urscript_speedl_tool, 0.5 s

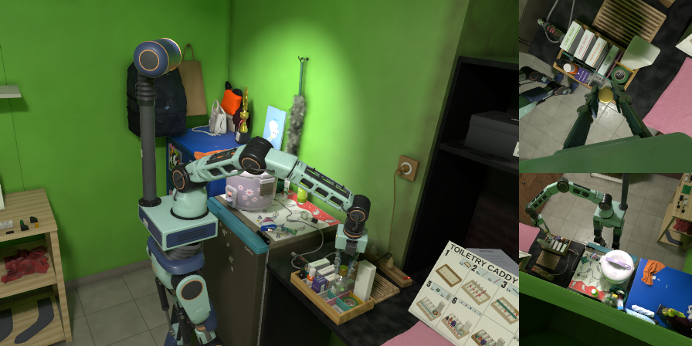R 356 795 1122, 4 97 25, 98 1 -19, 28. Base. Camera 920, 3 38 93, 100 -8 0

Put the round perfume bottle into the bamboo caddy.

speedl(in_tool([-0.051, 0.005, 0.050, 0.00, 0.00, 0.00]), a=5)
rq_move(253)
set_base([0.000, 0.000, 0.000])
